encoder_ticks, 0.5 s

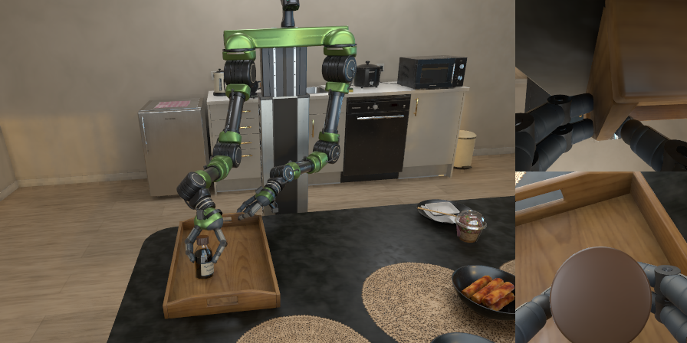R joints 21 31 66 49 -69 60, 778 -392 73, 66 -16 -74, -24 -97 0, 48, tips 0 -33 145, 12 32 147, -12 33 147. L joints -46 8 88 -20 -27 -99, 484 -265 48, 16 -81 -56, 99 10 14, 6, tips 0 11 145, 12 -13 145, -12 -11 145. Torso joints 552. Camera 1724 -300 703, -93 8 -36, 10 99 -4
2285,2403,2801,2602,1263,2732,48,0,-33,145,12,32,147,-12,33,147,1523,2133,3053,1823,1736,925,6,0,11,145,12,-13,145,-12,-11,145,552

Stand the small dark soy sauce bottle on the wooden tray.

2279,2526,2638,2559,1194,2817,34,0,-18,142,12,20,144,-12,20,145,1522,2134,3049,1818,1732,929,0,0,-7,137,12,-5,143,-12,11,134,551
